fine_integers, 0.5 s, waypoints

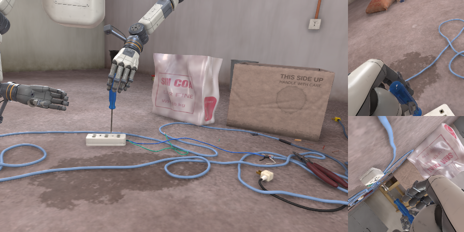R 391 -25 122, 74 67 3, -64 72 -28, 50, tips 15 14 124, 21 79 125, 4 79 125, -12 80 122, -27 82 109. L 434 158 198, 3 -32 -95, -98 16 -8, 10, tips 15 -34 123, 21 -58 126, 3 -61 124, -13 -52 122, -28 -55 109. Camera 1246 157 329, -93 25 -26, 24 97 7
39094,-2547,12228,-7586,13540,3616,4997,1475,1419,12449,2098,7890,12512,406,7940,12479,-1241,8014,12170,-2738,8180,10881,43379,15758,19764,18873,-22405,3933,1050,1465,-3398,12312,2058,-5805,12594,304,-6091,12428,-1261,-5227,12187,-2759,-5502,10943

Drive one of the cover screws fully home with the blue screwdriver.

39079,-2560,12218,-7585,13545,3620,4988,1477,1402,12471,2095,7910,12513,408,7959,12484,-1244,7995,12167,-2737,8184,10879,43323,16137,19550,28628,-11125,4844,50,1595,-6197,11030,1974,-4074,11882,487,-4489,11653,-1261,-5204,12187,-2791,-5582,10940
